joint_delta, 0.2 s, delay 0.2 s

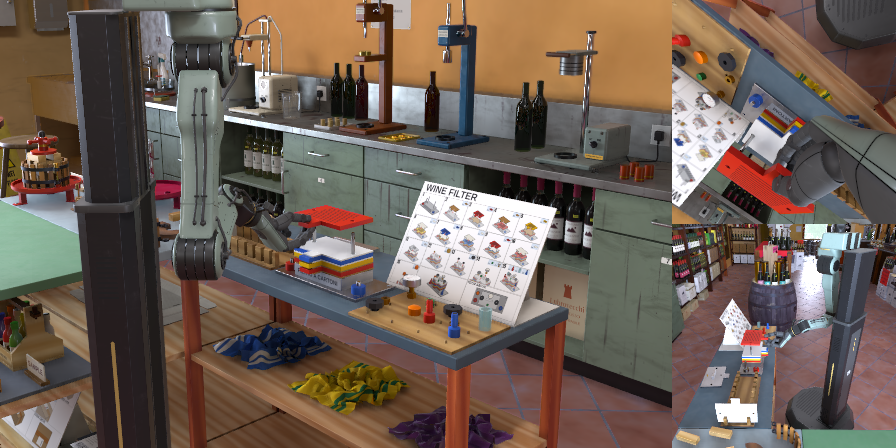R joints -88 -26 127 -44 -61 -127, 278 347 173, 73 67 10, 8 7 -99, 6, tips 19 43 149, 31 68 149, 7 68 149, -13 51 68. Torso joints 699. Base. Camera 353 -1784 763, 0 96 -27, 100 0 -1

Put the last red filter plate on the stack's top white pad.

R502500481491516516494t502527489i498488496m499489495r499501500 B500500500
